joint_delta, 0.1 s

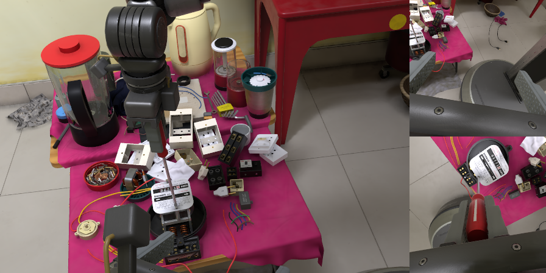R joints 15 16 -3 71 -76 -74 -91, 445 -308 284, 0 0 -100, -26 -97 0, 20. L joints 59 28 -103 84 -37 32 -154, 369 45 428, -45 -74 -49, -87 50 5, 110. Torso joints 772. Camera 371 296 808, -1 -75 -66, -99 8 -9

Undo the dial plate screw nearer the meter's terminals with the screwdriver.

R515516457491486524426480 L500500500501500500500500
